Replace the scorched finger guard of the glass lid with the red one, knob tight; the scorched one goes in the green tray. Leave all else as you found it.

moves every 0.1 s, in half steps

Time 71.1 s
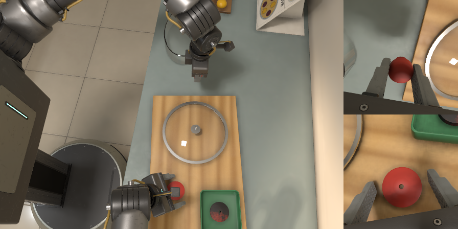C568 R506721281553582521536500407078e478644209 L524700373500600500494500400032e478612409

hold
hold
R500500500500500500462
hold
hold
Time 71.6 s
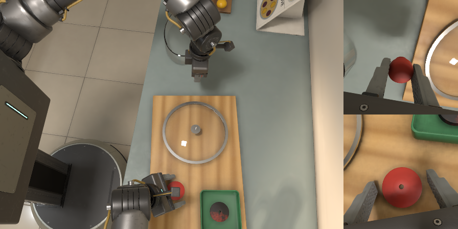C568 R507721282554582521536500407068e478644209 L524700373500600500494500400032e478612409

hold
hold
hold
R500488502
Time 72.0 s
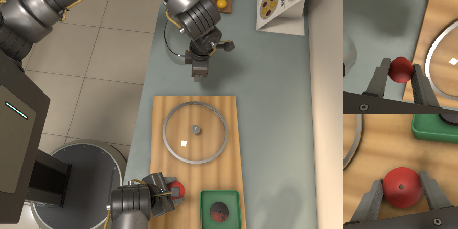C568 R506721282553582521536500407055e478644209 L524700373500600500494500400032e478612409

R502466508500498500500
R507448521500494500500
R513440540500492500500
R520448559500490500500
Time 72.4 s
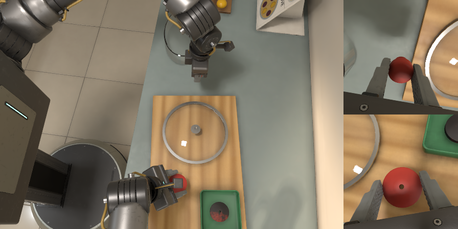C568 R508710287553582523540500408055e479637212 L524700373500600500494500400032e478612409

R525464574498488500500
R530478585500488500500e513484567
R534484593500486500500
R534486595502486500500
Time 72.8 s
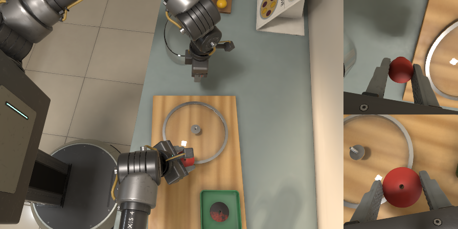C568 R515706306550582527548500412055e481633226 L524701373500600500494500400032e478613409

R532486595502486498500
R531490589502486498500
R529496584500488500500
R527504572500492500500
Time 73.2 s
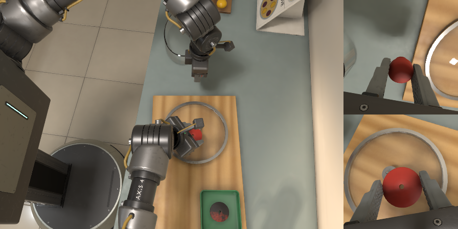C568 R521704324547582532556500417055e482634241 L524700373500600500494500400032e478613409

R522512559
R515512538
R506506517
hold
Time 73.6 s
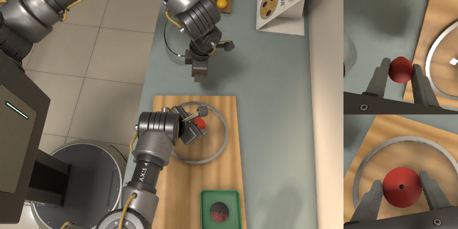C568 R524706331547582532556500417055e481636249 L524700373500600500494500400032e478613409

hold
hold
hold
R500504500
R500506500
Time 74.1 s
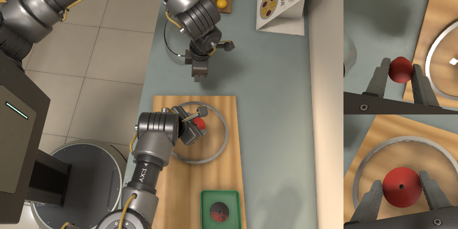C568 R524706331547582532556500417055e481636249 L524700373500600500494500400032e478613409

R500510498
R500512498
R498516500
R498520500
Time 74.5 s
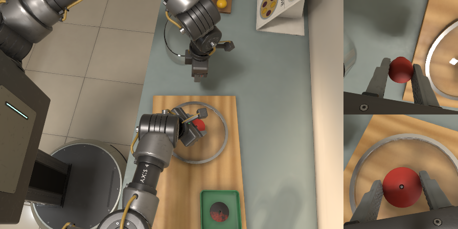C568 R524709331547582532556500417055e482638249 L524700373500600500494500400032e478613409

R500520500
R500516500
R500510500
R500506500
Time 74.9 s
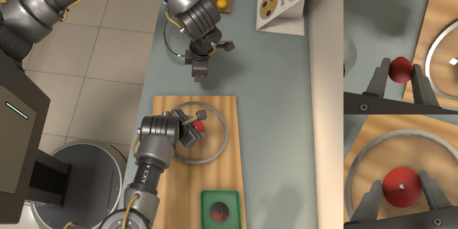C568 R523712331547582532556500417055e482640250 L524700373500600500494500400032e478613409

R500504498
hold
hold
hold
R500500500500500500517
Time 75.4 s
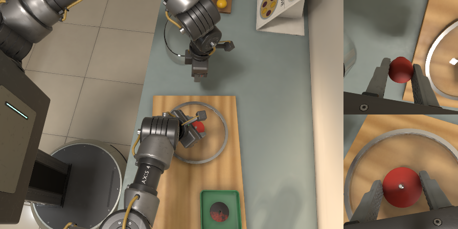C568 R523713331547582532556500417055e482641249 L524700373500600500494500400032e478613409

hold
hold
hold
hold
hold
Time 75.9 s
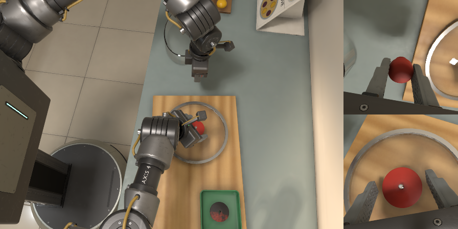C568 R524713331547582532556500417072e482641249 L524700373500600500494500400032e478613409

R490496494 L499500486
R476488485 L497500462
R461486472 L495500431
R446492461 L493498407
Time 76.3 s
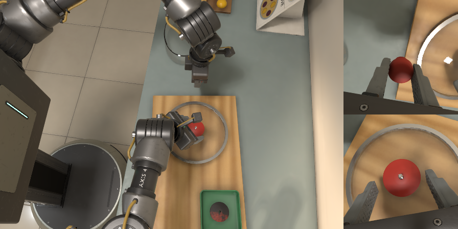C568 R519711328547582532556500417072e482639246 L524701366500600500494500400032e480613404

R438502455e503492458 L492498393e527496428
R436512455 L491498391e525494420
R444518462 L493502399
R454524471 L493506409
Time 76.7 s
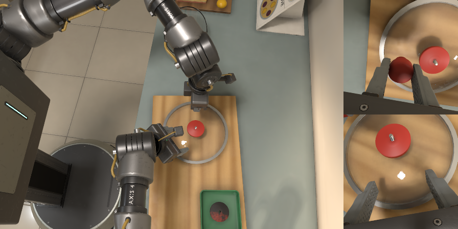C568 R507713319548582533556500417072e482639238 L522701344500600500494500400032e486613389

R474520483 L495512423
R488512494 L496520439
L497520460
L500508482
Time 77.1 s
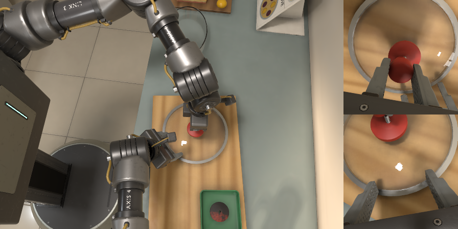C568 R503716317548582532556500417072e482641236 L522704331500600500494500400032e488616378

hold
hold
L498500500
R500502498 L500502500
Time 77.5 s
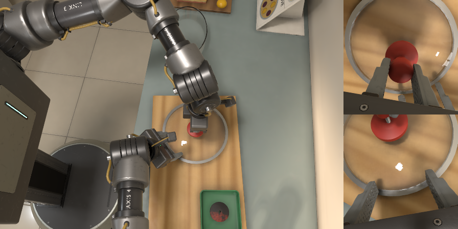C568 R503716317547582532556500417072e482641237 L522704330500600500494500400032e489616378

R500508498 L500506500
R500512500 L498510500
R500512500 L498512500
R500510500 L500512500
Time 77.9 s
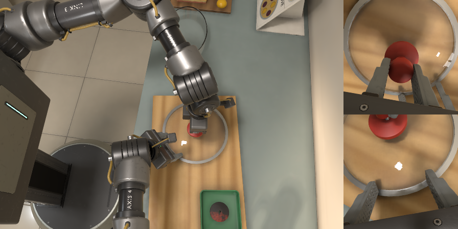C568 R503718317547582532556500417072e482643236 L522706330500600500494500400032e489617378

R500510500 L500510500
R500510500 L500508500
R500512500 L500506500
R500514500 L500506502
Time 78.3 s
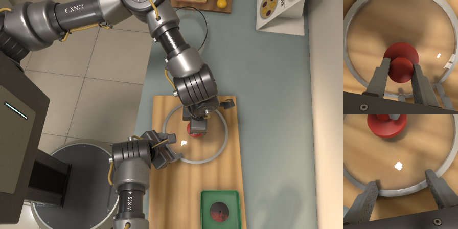C568 R503719317548581533556500417072e482644236 L522708330500600500494500400032e489618378

hold
hold
L500502502500550500500e497484495
L500502502500600500500
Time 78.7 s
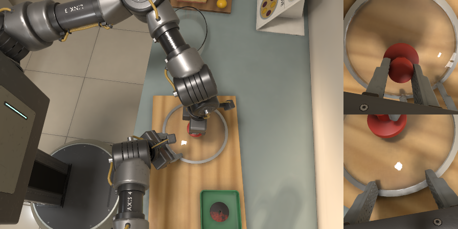C568 R503719317548581533556500417072e482644236 L522708330500600500482500402032e489617377

L500502502500622500500
L500502502500624500500e493472487
L500502502500624500500
L500502502500624500500
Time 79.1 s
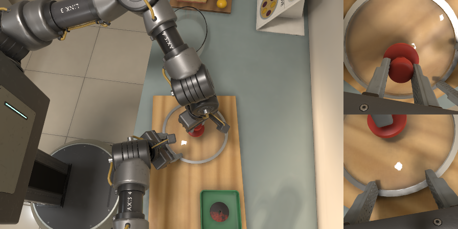C568 R503719317548581533556500417072e482644236 L522708330500600500412500452032e488612375

L502502502500624500500e498488490
L502502502500624500500e501500496
L502502502500624500500
L502502502500624500500e500502500
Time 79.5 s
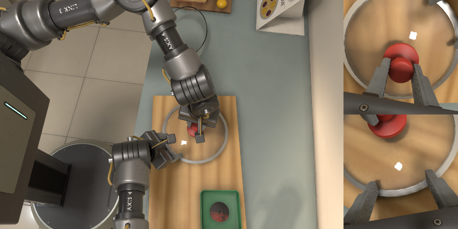C568 R503719317548581533556500417072e482644236 L522708330500600500408500538032e487610374

L502502502500626500500e502504500
L502502502500624500500e500502502
L502502500500624500500e500500498
L502502500500624500500
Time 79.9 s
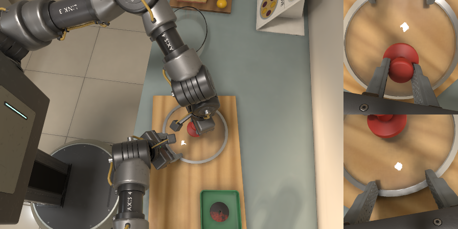C568 R503719317548581533556500417072e482644236 L522708330500600500473500596032e487611374

L502502500500622500500e500500500
L502502500500622498500e502506508
L502502500498624500500
L500502500500624500500e500500500
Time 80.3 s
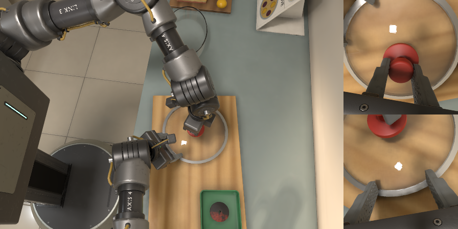C568 R503719317548581533556500417072e482644236 L522708330500600500558500581032e487610373

L500502500500624500500
L500502500500622500500e500502502
L500502500500624500500e501504504
L500502500500624500500
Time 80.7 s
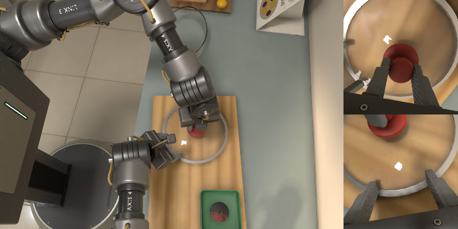C568 R503719317548581533556500417072e482644236 L522708330500600500600500505032e487610373

L500502500500624500500e500500502
L498502500500624500500
L498502500498624500500
L498502500500616502500
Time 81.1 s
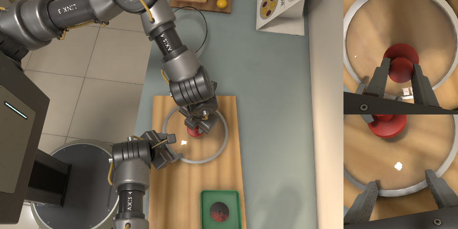C568 R503719317548581533556500417072e482644236 L522708330500600500566500425032e487608373

L500502500500574500500
L500502500500530500500
hold
hold
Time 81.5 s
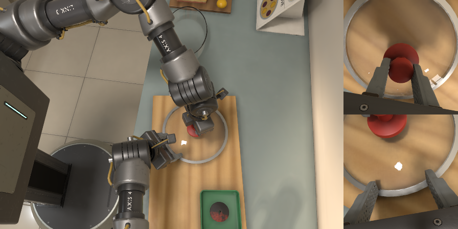C568 R503719317548581533556500417072e482644236 L522708330500600500538500408032e486607371

L500502500500500500511
hold
hold
hold
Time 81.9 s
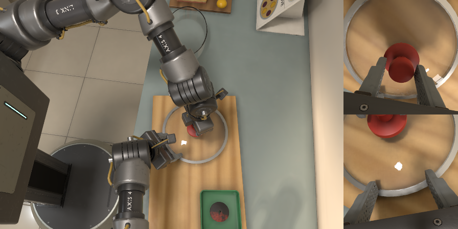C568 R503719317548581533556500417072e482644236 L521708330500600500538500407043e486606371

L502500500498490500500
L504500501498448500500
L504502501500404502500
L504502501500382502500
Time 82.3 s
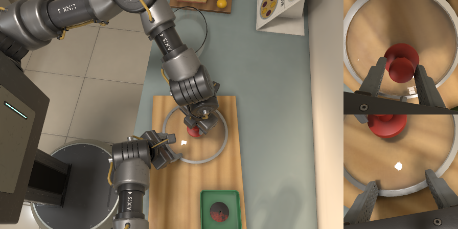C568 R503719317548581533556500417072e482644236 L522708330500600500575500434043e487609373

L502502502500378500500
L502502502500376500500
L500502500500376500500
L502502500500374500500
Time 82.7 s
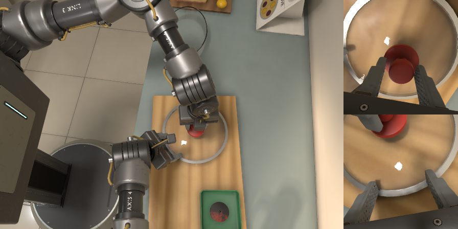C568 R503719317548581533556500417072e482644236 L522708330500600500599500517043e488615376

L502502502500376502500
L502502500500376502500e505522503
L502500500502376500500e501504496
L502502500502376500500
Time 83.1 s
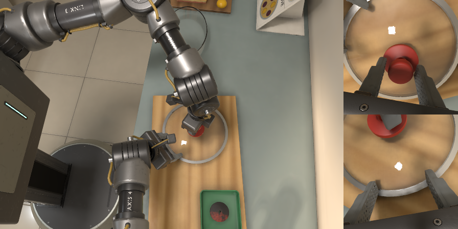C568 R503719317548581533556500417072e482644236 L522708330500600500548499588043e489619377

L502502500500376500500e500500500
L500502502498376500500e498494502
L502500502500376500500e498492500
L500502500500376502500e500498498
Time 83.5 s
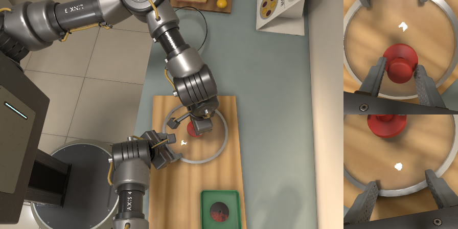C568 R503719317548581533556500417072e482644236 L522708330500600500461500592043e489618378

L502502500500376502500e501502496
L502502500500376500500e500498498
L502502500500376500500
L502500500500376500500e500500500
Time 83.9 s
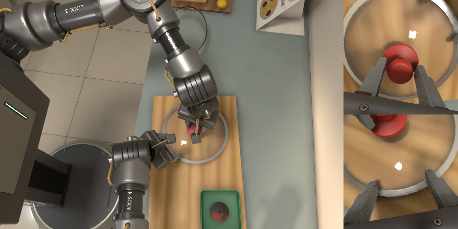C568 R503719317548581533556500417072e482644236 L522708330500600500404500527043e489619378

L502502502500376502500e500498498
L502500502500376500500e499492496
L500502500500376500500
L502500500500378500500e500500500
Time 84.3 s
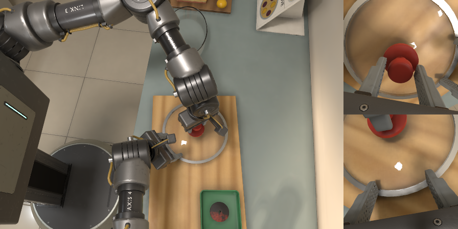C568 R503719317548581533556500417072e482644236 L522708330500600500419500441043e489619378

L502504502500384502475
L502500502500426500500e500500500
L500502500
L502500500500496500500
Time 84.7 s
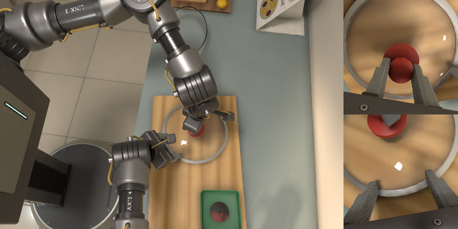C568 R503719317548581533556500417072e482644236 L522708330500600500452500412032e489619378

L502500500500508500500
L502500500498550500500
L502500500498596500500
L502500500500620500500e495474489
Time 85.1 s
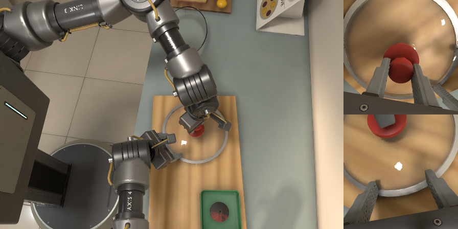C568 R503719317548581533556500417072e482644236 L522708330500600500418500443032e489618377

L502500500500622500500
L502500500500624500500
L502500500500626500500e493472485
L502500500500624500500
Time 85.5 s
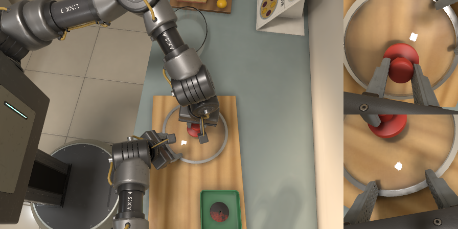C568 R503719317548581533556500417072e482644236 L522708330500600500404500528032e488612375

L500500500500624500500e496486491
L500500500500624500500e500500500
L500500500500622500500
L500500500500624500500e500500500
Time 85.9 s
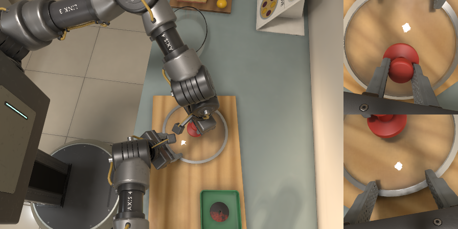C568 R503719317548581533556500417072e482644236 L522708330500600500462500592032e487610374

L500500500500626500500e502506502
L500500500500624500500
L500500500500622500500e500502502
L500500500500624500500
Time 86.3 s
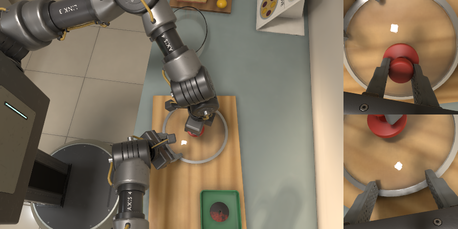C568 R503719317548581533557500417072e482644236 L522708330500600500548500587032e487611373

L500502502500624500500e501502504
L500500502500624500500e500500502
L500500502500624500500e499500506
L500500502500622500500e500500500
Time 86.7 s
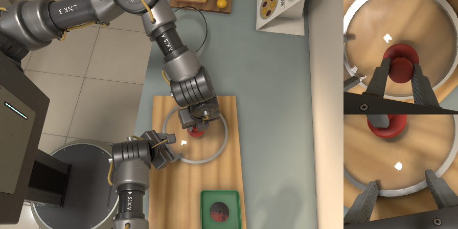C568 R503719317548581533557500418072e482644236 L522708330500600500599500517032e487610373

L500500502500624500500e500500502
L500500502500624500500e500502502
L500500502500624500500
L502500502500624500500
